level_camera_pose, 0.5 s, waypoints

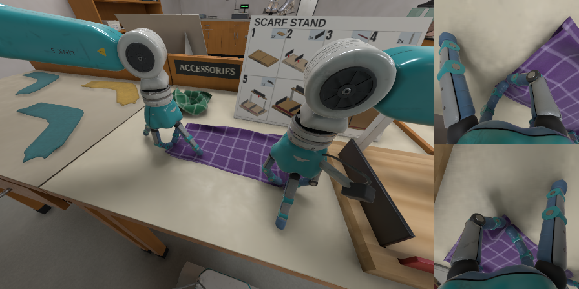R 138 269 169, 1 100 0, -94 1 35, 5, tips 0 -11 117, 86 0 116, 0 7 115, -89 0 114. L -124 269 291, 1 100 -1, 43 0 90, 1, tips 0 9 118, 91 0 113, 0 -5 116, -89 0 114. Base. Head 16 43. Camera 278, 0 68 73, 100 0 0
R535567292501600500406501535005t500500500i500500500m500500500r500500500 L469567323501600499543500590001t500500500i500500500m500500500r500500500 B500500500 E500500

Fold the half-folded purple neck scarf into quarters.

R534569292501600500406501535000t500523486i499500501m500473479r511500506 L469568323500600499543501590000t500478485i492500506m500527478r509500506 E499500
